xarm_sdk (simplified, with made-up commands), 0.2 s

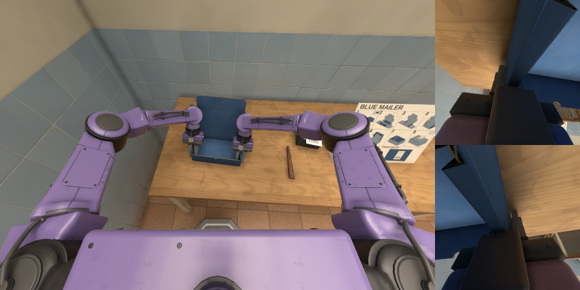R 464 -116 21, -37 6 -93, -13 -99 -1, 21. L 493 124 31, -41 6 -91, -14 -99 0, 15. Base. Head 0 57. Camera 116 0 700, 54 0 -84, 0 -100 0
right.set_servo_cartesian([464.3, -116.4, 21.0, -179.6, 22.2, -7.4])
right.set_gripper_position(187)
left.set_servo_cartesian([493.3, 124.4, 31.2, 179.8, 24.8, -8.4])
left.set_gripper_position(137)
base.move(0.0, 0.0, 0.0)
head.move(-0.1, 57.4)

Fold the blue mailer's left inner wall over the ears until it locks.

right.set_servo_cartesian([462.0, -118.5, 11.6, -180.1, 25.2, -7.3])
left.set_servo_cartesian([495.4, 125.4, 26.6, 180.0, 25.1, -8.3])
left.set_gripper_position(100)
